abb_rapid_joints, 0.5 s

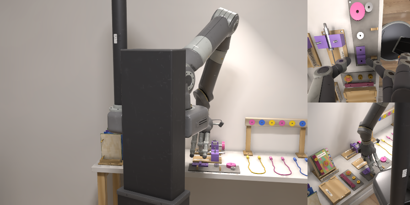R joints 16 51 29 117 -65 31 -144, 514 79 80, 1 0 -100, -97 -23 0, 43, tips 0 -35 177, 30 119 162, 0 31 178, -30 120 161. Torso joints 902. Base. Camera -1085 -597 621, 84 51 -17, 51 -86 -1
MoveAbsJ [15.5,51.3,29.0,116.8,-65.1,31.2,-143.6], vmax, fine, tool0;
g_MoveTo 42.8;
Set_thumb [0.0,-35.2,176.5];
Set_index [30.3,119.5,161.5];
Set_middle [0.0,30.8,178.4];
Set_ring [-30.3,119.6,161.5];
Set_torso [902.4];
Set_base [0.0,0.0,0.0];

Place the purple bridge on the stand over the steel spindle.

MoveAbsJ [13.1,54.4,26.7,117.3,-71.1,27.8,-148.3], vmax, fine, tool0;
g_MoveTo 39.0;
Set_thumb [0.0,-31.9,176.0];
Set_index [30.3,124.0,157.5];
Set_middle [0.0,30.0,178.3];
Set_ring [-30.3,124.5,156.7];
Set_base [0.1,0.0,0.0];
